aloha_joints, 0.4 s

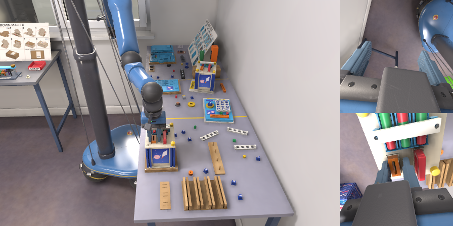R joints 86 17 83 0 -100 -161, 111 -678 154, 0 0 -100, 97 -26 0, 27. L joints 90 -8 121 0 -113 -90, 80 508 194, 0 0 -100, 0 -100 0, 94. Torso joints 814. Base. Camera -50 -1412 846, 24 76 -60, 95 -30 0
[1.573, -0.140, 2.109, 0.001, -1.966, -1.571, 1.00, 1.505, 0.302, 1.450, 0.003, -1.750, -2.815, 0.28, 0.814, 0.000, 0.000, 0.000]

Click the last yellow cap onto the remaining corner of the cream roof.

[1.572, -0.141, 2.109, 0.001, -1.965, -1.571, 1.00, 1.506, 0.302, 1.445, 0.003, -1.747, -2.815, 0.28, 0.815, 0.000, 0.001, 0.000]
